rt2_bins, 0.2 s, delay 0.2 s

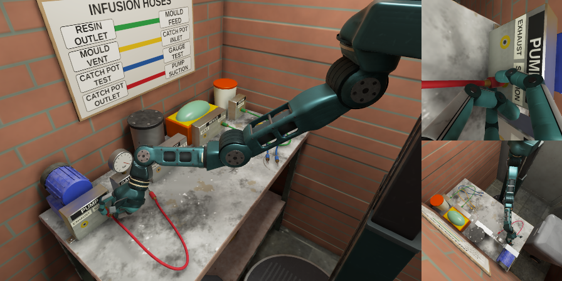R 569 462 52, 53 49 -69, 85 -37 39, 25, tips 0 29 104, 13 8 149, -16 9 151. Base. Camera -17 649 705, 53 -63 -57, -77 -64 0

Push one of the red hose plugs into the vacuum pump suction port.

0 128 128 128 128 128 128 195 128 129 129 129 129 128 127 129 127 128 128 128
